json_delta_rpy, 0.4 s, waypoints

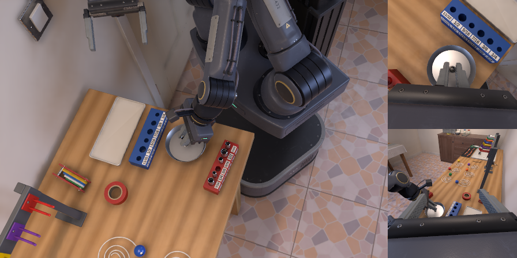R 387 -84 310, 48 81 -34, 87 -48 8, 110. L 377 99 52, 45 -17 -88, -34 -94 1, 13. Camera 492 503 1013, -15 -39 -91, -80 58 -12

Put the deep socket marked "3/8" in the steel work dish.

{"right": {"position": {"x": 0.3, "y": 0.0, "z": -0.4}}, "left": {"position": {"x": -0.1, "y": 0.3, "z": -3.8}, "grip": 0.36}}
